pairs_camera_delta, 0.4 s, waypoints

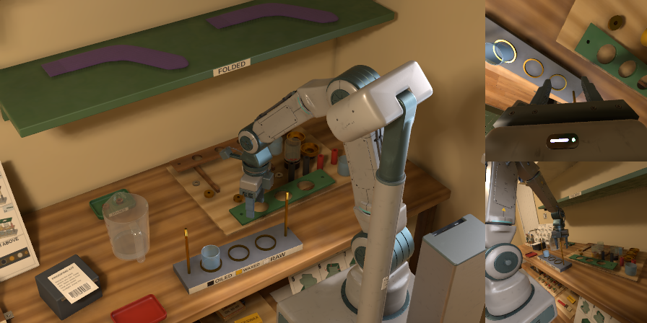R 33 118 1854, 0 80 60, 38 -55 74, 60. Base. Camera 1328, -1 -80 -60

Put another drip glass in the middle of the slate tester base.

position x=+105 y=-66 z=+89 rotation rx=+0.3 ry=+8.0 rz=+5.1 | base forward=+0 left=+0 turn_left=+0.0
